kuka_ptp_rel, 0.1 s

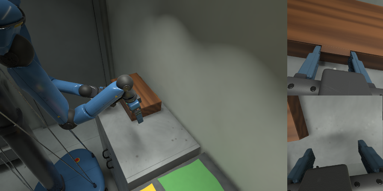R joints 16 7 120 3 -115 -12, 469 -319 195, 21 -1 -98, -4 -100 0, 94. L joints -45 -8 96 -50 -49 63, 487 -6 85, 86 -4 -50, -5 -100 0, 60. Torso joints 844. Base. Camera 174 -903 880, 38 66 -65, 86 -50 0

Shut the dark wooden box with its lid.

L: GRIP(78.9)
